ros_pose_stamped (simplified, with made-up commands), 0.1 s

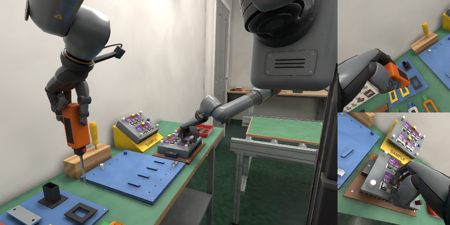R 431 -136 45, 0 2 -100, 99 -11 0, 3, tips 18 31 108, 25 55 109, 6 45 65, -13 42 58. L 484 389 290, -2 -2 -100, -100 -9 3, 35, tips 14 -20 123, 26 -71 124, 6 -73 124, -14 -43 57. Base. Camera 38 665 414, 51 -82 -24, -85 -52 -2
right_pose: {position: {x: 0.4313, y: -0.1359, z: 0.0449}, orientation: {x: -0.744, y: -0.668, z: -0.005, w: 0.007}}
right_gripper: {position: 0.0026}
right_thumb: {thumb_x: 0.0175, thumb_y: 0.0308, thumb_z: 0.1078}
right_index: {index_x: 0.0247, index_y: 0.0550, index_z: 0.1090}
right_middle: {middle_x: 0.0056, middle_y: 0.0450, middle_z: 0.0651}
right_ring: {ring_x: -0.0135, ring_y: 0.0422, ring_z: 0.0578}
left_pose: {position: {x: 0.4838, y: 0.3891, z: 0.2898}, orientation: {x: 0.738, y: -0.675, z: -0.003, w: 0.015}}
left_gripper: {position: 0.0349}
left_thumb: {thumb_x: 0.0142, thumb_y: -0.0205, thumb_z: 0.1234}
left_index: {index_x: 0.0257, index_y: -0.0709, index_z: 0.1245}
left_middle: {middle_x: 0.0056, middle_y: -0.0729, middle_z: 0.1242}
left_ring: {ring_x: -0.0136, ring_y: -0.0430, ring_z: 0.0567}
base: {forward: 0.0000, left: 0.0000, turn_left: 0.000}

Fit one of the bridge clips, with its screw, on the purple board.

right_pose: {position: {x: 0.4314, y: -0.1356, z: 0.0439}, orientation: {x: -0.744, y: -0.668, z: -0.005, w: 0.008}}
right_gripper: {position: 0.0004}
right_thumb: {thumb_x: 0.0190, thumb_y: 0.0364, thumb_z: 0.1057}
right_index: {index_x: 0.0247, index_y: 0.0520, index_z: 0.1080}
right_middle: {middle_x: 0.0056, middle_y: 0.0450, middle_z: 0.0650}
right_ring: {ring_x: -0.0134, ring_y: 0.0422, ring_z: 0.0577}
left_pose: {position: {x: 0.4840, y: 0.3891, z: 0.2907}, orientation: {x: 0.738, y: -0.675, z: -0.004, w: 0.015}}
left_gripper: {position: 0.0200}
left_thumb: {thumb_x: 0.0228, thumb_y: -0.0715, thumb_z: 0.0984}
left_index: {index_x: 0.0237, index_y: -0.0431, index_z: 0.1136}
left_middle: {middle_x: 0.0056, middle_y: -0.0455, middle_z: 0.1115}
left_ring: {ring_x: -0.0135, ring_y: -0.0430, ring_z: 0.0567}
